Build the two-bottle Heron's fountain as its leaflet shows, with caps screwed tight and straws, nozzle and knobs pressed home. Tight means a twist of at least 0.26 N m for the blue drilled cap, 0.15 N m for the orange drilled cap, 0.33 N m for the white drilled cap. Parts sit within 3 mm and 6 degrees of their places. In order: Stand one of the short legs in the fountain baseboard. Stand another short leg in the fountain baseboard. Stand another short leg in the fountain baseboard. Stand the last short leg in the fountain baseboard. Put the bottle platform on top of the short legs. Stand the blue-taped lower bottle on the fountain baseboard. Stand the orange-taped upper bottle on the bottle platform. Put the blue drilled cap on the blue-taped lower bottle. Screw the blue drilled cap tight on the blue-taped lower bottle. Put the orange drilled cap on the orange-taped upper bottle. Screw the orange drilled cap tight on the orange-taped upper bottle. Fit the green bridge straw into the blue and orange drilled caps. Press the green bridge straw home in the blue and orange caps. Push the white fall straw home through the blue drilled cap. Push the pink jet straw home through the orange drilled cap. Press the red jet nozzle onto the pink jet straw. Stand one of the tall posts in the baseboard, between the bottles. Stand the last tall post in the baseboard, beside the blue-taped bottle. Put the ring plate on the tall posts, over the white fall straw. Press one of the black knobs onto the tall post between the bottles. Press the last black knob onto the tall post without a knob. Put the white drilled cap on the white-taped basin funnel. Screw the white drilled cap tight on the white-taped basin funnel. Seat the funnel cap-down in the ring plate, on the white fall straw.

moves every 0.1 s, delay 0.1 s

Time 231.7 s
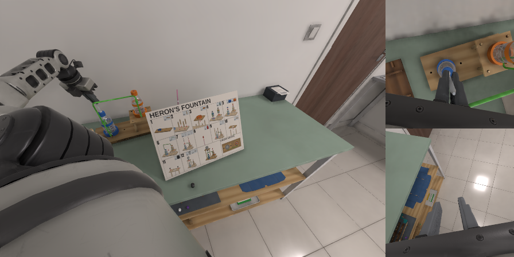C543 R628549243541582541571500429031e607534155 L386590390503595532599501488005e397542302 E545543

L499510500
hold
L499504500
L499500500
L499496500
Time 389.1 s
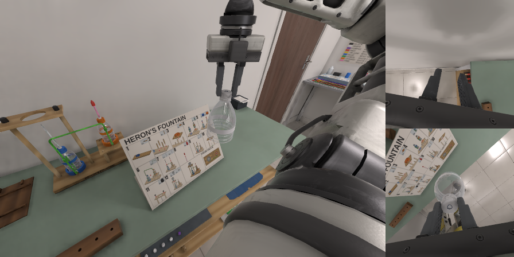C537 R523537336500600500600500503029e586502317 L376551173455588486470500595032e440518119 E455537

B500500423
B500500421
R501500500 B500500419
B500500418
B500500417
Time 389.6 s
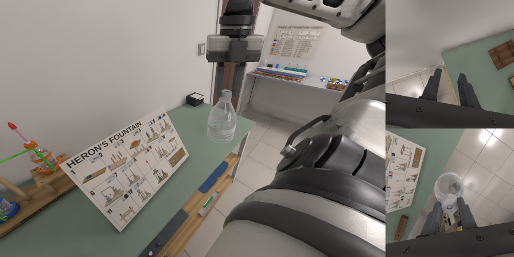C537 R523537336501600500600499503029e586502317 L376551173455588486470500595032e440518119 E455537

B500500416
L499500500 B500500415
B500500414
L500500500 B500500414
B500500415
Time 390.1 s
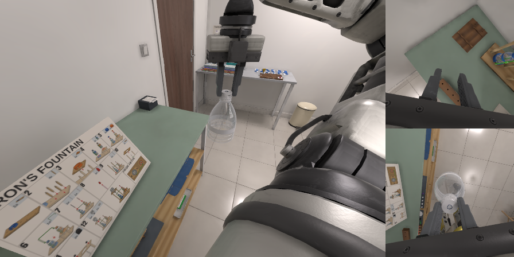C537 R523537336501600500600499503029e586502317 L376551173455588486470500595032e440518119 E455537

B500500415
B500500416
B500500417
B500500418
B500500419
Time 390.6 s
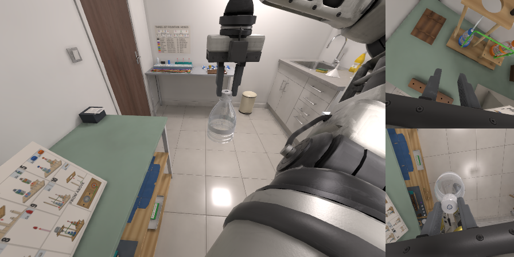C537 R523537336501600500600499503029e586502317 L376551173455588486470500595032e440518119 E455537

B500500421
B500500423
B500500425
B500500428
B500500431
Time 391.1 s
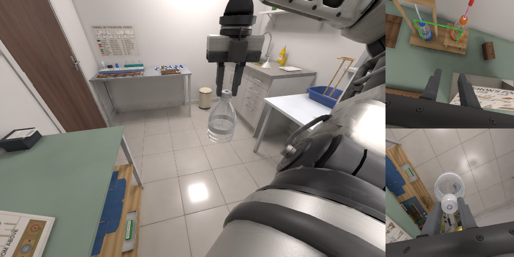C537 R523537336501600500600499503029e586502316 L376551173455588486470500595032e440518119 E455537

B500500434
B500500436
B500500440
B500500444
R499500500 B500500447
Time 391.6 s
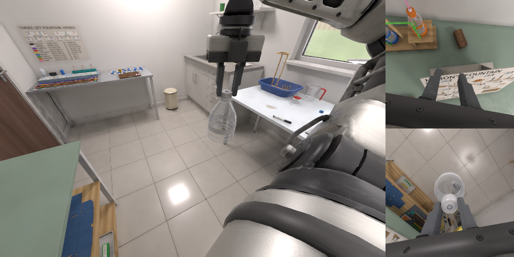C537 R523537336501600500600499503029e587502316 L376551173455588486470500595032e439518120 E455537

L500500499 B500500451
B500500455
B500500460
B500500464
B500500468
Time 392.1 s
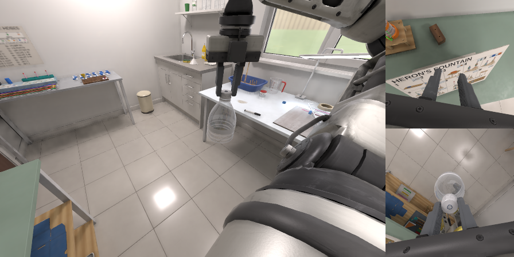C537 R523537336501600500600499503029e587502315 L376551173455588486470500595032e439518120 E455537

B500500473
B500500478
L501500499 B500500482
R499500500 B500500487
B500500492
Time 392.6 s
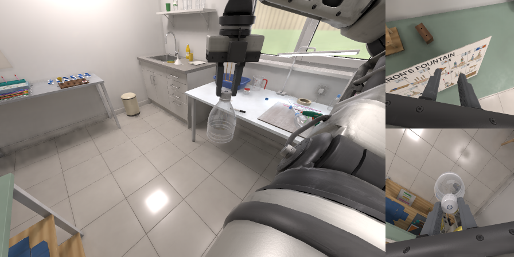C537 R523537336501600500600499503029e588502315 L376551173455588486470500595032e438518121 E455537

hold
hold
B498500500
B496500500
B494500500
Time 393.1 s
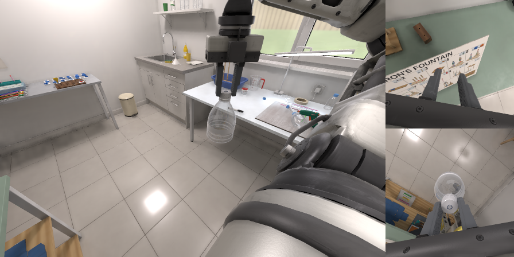C537 R523537336501600500600499503029e588501314 L376551173455588486470500595032e438518121 E455537

B493500500
B492500500
B492500500
B491500500
B490500500
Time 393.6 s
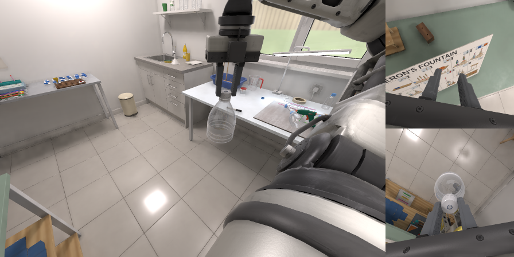C537 R523537336501600500600499503029e588501315 L376551173455588486470500595032e438518121 E455537

B490500500
B490500500
B490500500
B491500500
B492500500
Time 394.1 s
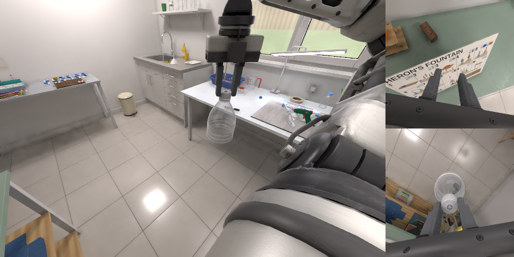C537 R523537336501600500600499503029e588501315 L376551173455588486470500595032e438518121 E455537

B493500500
B494500500
B495500500
B496500500
hold
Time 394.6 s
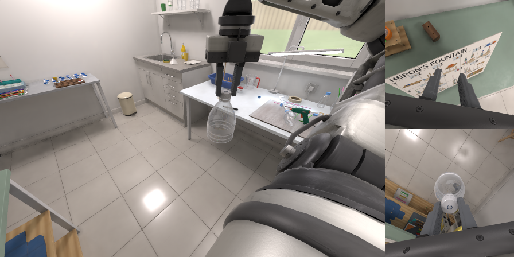C537 R523537336501600500600499503029e588501314 L376551173455588486470500595032e438518121 E455537

hold
B499500500
B497500500
B495500500
B494500500
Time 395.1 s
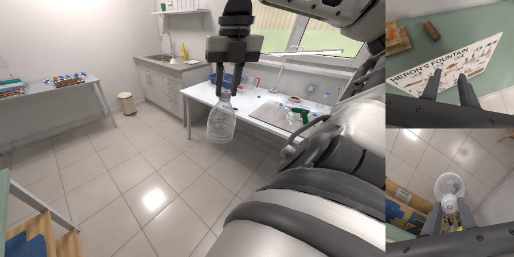C537 R523537336501600500600499503029e588501314 L376551173455588486470500595032e438518121 E455537

B493500500
B491500500
B490500500
B490500500
B490500500
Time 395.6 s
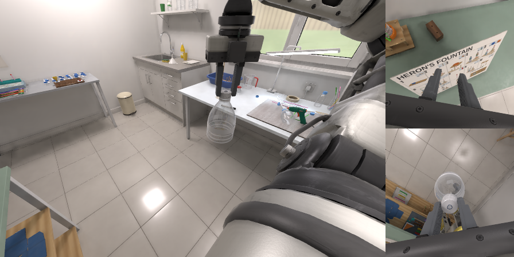C537 R523537336501600500600499503029e588501315 L376551173455588486470500595032e437518121 E455537

B490500500
B491500500
B491500500
B491500500
B492500500
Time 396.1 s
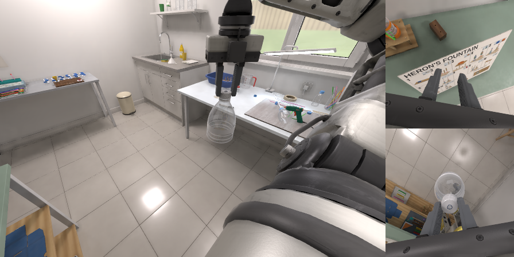C537 R523537336501600500600499503029e588501315 L376551173455588486470500595032e438518121 E455537

B494500500
B495500500
B496500500
hold
hold
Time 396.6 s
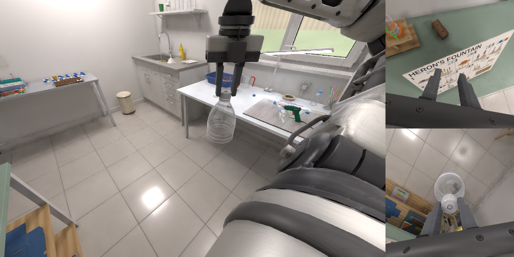C537 R523537336501600500600499503029e588501314 L376551173455588486470500595032e438518121 E455537

B498500500
B496500500
B494500500
B492500500
B490500500
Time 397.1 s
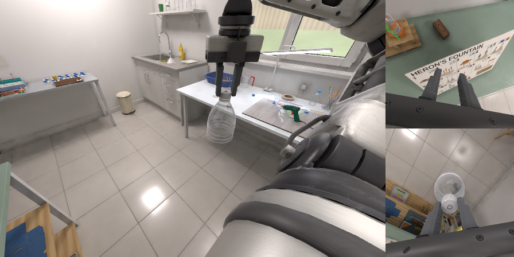C537 R523537336501600500600499503029e588501315 L376551173455588486470500595032e438518121 E455537

B490500500
B491500500
B493500500
B494500500
B496500500
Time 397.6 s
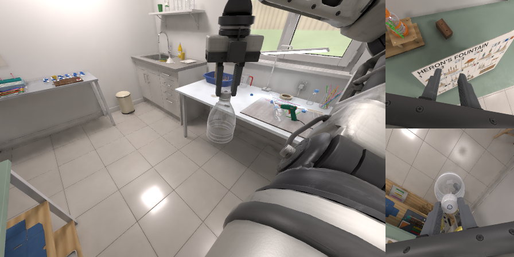C537 R523537336501600500600499503029e588501315 L376551173455588486470500595032e438518121 E455537

hold
B500500501
B500500503
B500500506
B500500508
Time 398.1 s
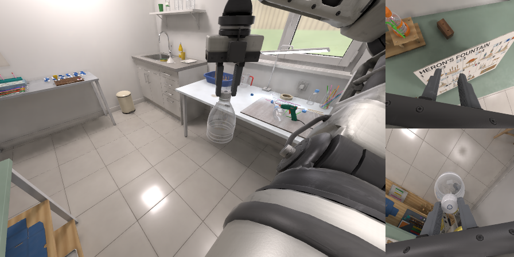C537 R523537336501600500600499503029e589501314 L376551173455588486470500595032e438518121 E455537

B500500511
B500500513
B500500514
B500500515
B500500516
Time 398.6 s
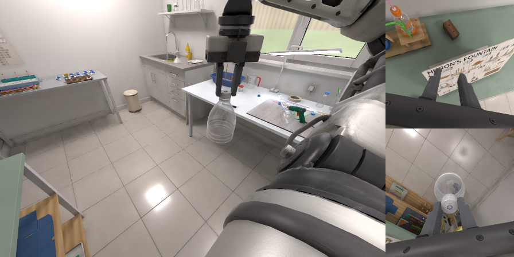C537 R523537336501600500600499503029e589501314 L376551173455588486470500595032e437518121 E455537

B500500516
B500500516
B500500516
B500500515
B500500514
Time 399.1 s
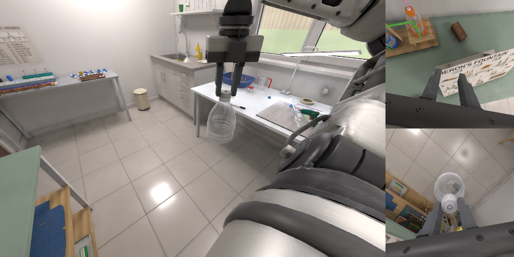C537 R523537336501600500600499503029e589501314 L376551173455588486470500595032e437518121 E455537

B500500512
B500500510
B500500508
B500500506
hold
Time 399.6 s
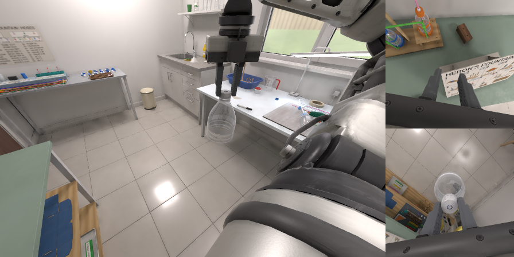C537 R523537336501600500600499503029e589501314 L376551173455588486470500595032e438518121 E455537

B500500502
B500500505
B500500510
B500500512
B500500511
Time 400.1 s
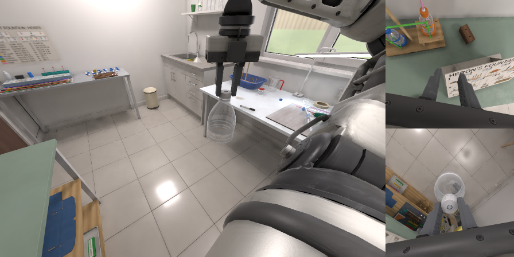C537 R523537336501600500600499503029e589501314 L376551173455588486470500595032e437518121 E455537

B500500508
B500500506
B500500514
B500500531
R499499500 L500500499 B500500547
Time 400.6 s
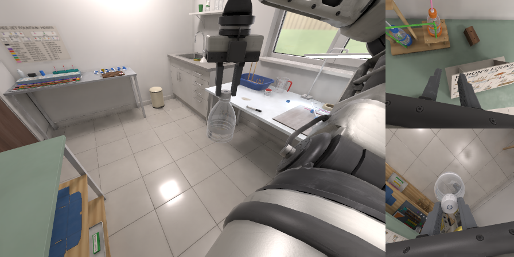C537 R523537336501600500600499503029e589501313 L376551173455588486470500595032e437518122 E455537

L500500498 B500500558
R499500500 B500500562
B500500559
B500500550
B500500536
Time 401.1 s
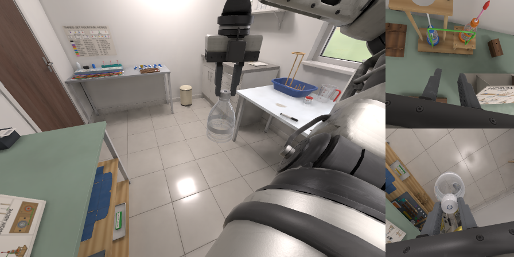C537 R522537336501600500600499503029e590501313 L376551173455588486470500595032e437518122 E455537

B500500518
R501500500500500501500 L500500501
hold
R501500500 L500500501
hold
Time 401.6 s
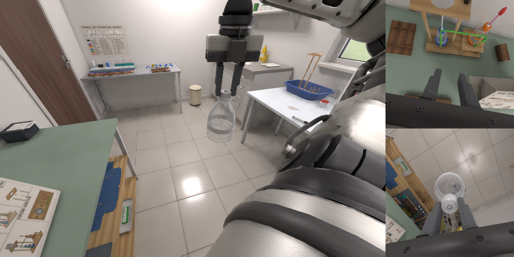C537 R523537336500600500600500503029e588502314 L376551173455588486470500595032e438518121 E455537

hold
hold
E503500
E517499
E542499
E573499
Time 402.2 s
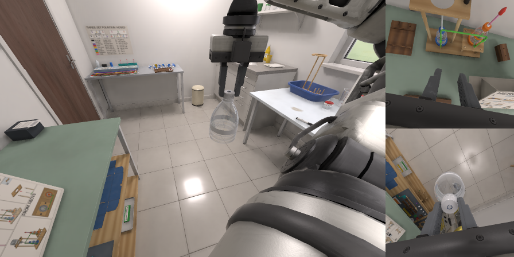C537 R527537335500600500600500499029e592502311 L374551178454588488474500596032e434518123 E457537

E603499
E628498
E646498
E656497
E659498
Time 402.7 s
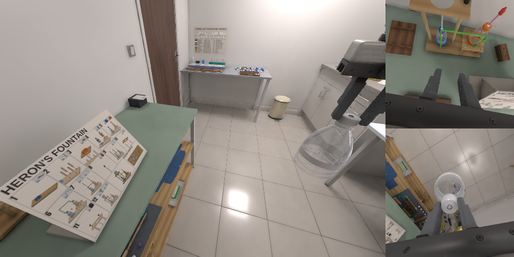C537 R585537300500600500581500441029e623502242 L369551261456588517535500594032e386518182 E493537

E653498
E638498
E616498
E588498
E555499
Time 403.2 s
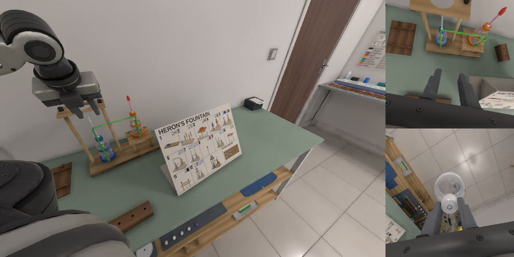C536 R611538221500600500517500401029e599502153 L429552344480588543590500543032e386518275 E537536

hold
hold
hold
hold
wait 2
R498495503504496498500e496500496 L500500500500500500510
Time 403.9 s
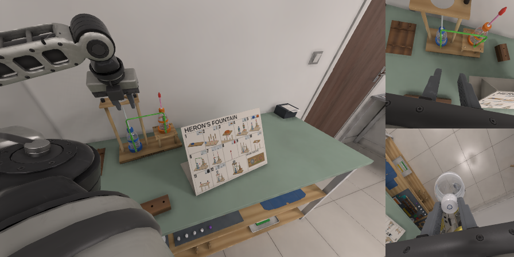C536 R609538206500600500503500400029e588502140 L446552353486588545595500530032e394518290 E545536

R494491508509491497500e493503492
R487491516515486495500e497514490
R480494524519482494500e505528490 L501499500499500499500
R478496531521479493500e513536494 L506493499496502495500
R478498535522478493500 L513486498492505490500
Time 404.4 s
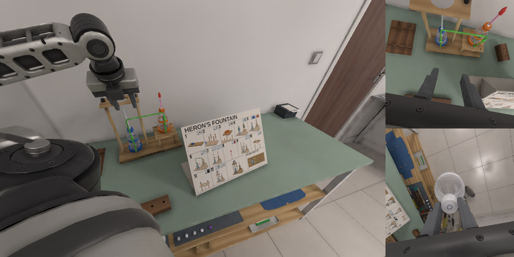C536 R604534213505598521523519405029e587508136 L446551353487588545595499530042e394518291 E545536

R480499538522478492500 L524477498488508485500
R482500541523478492500 L533470498485509482500
R485501542523478493500 L539468497484510481500e516500534
R487502542522478493500 L544470496483510480500e517496531
R488502542522478492500e513535516 L547475495483510480500e521499533
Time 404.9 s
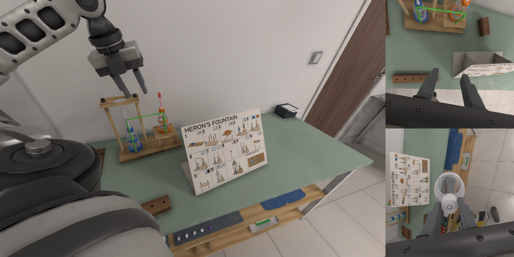C536 R593534234501579561563547438029e597529140 L460538351518596523596478519042e399521303 E545536

R488501543523478492500e511533516 L548479496484510480500e525513538
R489502543523478493500 L549486496484510480500
R490503543523478492500 L550492496483509480500
R490504543523478492500 L551499495483509480500e530533530
R490505542522478492500 L551505494484510480500
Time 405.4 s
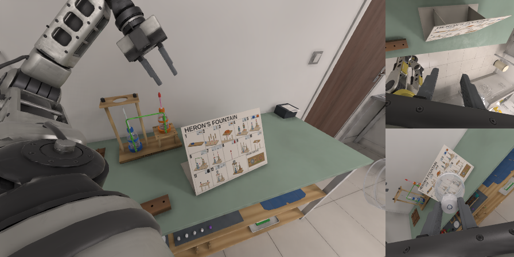C536 R587535257479548585586551493029e604549151 L486528349554583487584448513042e414531325 E545536

R489506541522478492500 L548510493484510480500
R488508542522478493500 L546515492483510479500e518531509
R486510542522479493500 L545520492483509479500e520536507
R484511542522479492500 L543523491484509480500
R481512541520481493500 L540524488484509481500
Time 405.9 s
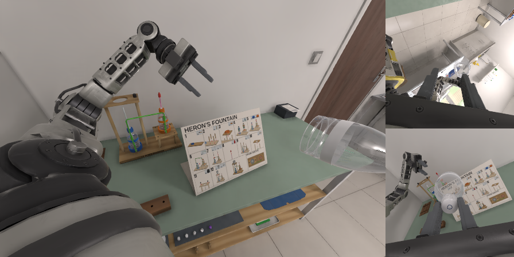C536 R580539280447517583583530547029e603575179 L513535344574549453562424520042e426547331 E545536

R480513540516485494500 L539525486484509481500
R481512534510491496500 L537522482485509481500
R484511526506497496500 L534517479487508483500
R492506514514500486500 L527509479491505489500
R498502504522500477500 L520502481495503494500
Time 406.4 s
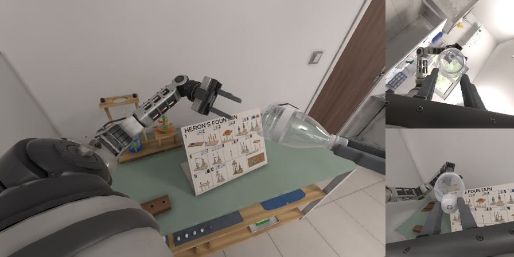C536 R570545300429503570570507571029e596584203 L534547336573505432538414535042e443571330 E545536

R500500500516500483500 L510500489498502497500
R500500500506500494500
L500500500
R500500500500500500500 L500500500
L502500498
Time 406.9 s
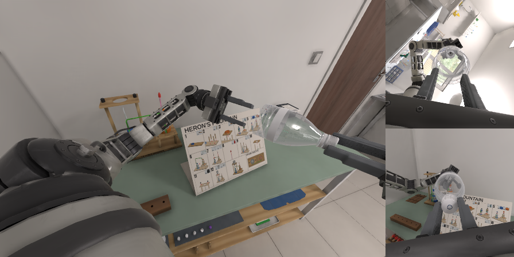C536 R569546301430503571568475569029e594585205 L539547331571497430534414537042e447576328 E545536

L511499491500499499500
L520498483499499499500
R501500499 L521498480
L517499483
L510499491
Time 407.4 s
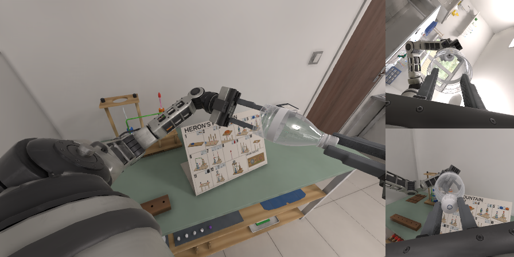C536 R569546301430504571568475569029e594585205 L546547325572496430533414538042e451578328 E545536

hold
L500500500
hold
hold
hold
L500500500500500500516
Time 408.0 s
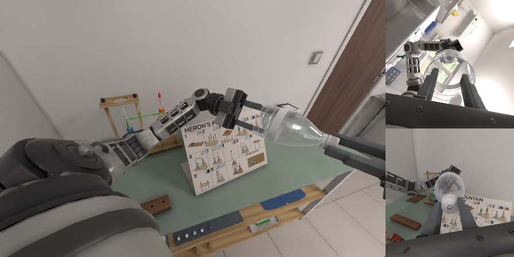C536 R569546301430504571568475569029e594585205 L548547322572496430533414538042e452578328 E545536

hold
hold
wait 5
R500499500485500515500
R500499500470501531500
R500499500464501536500
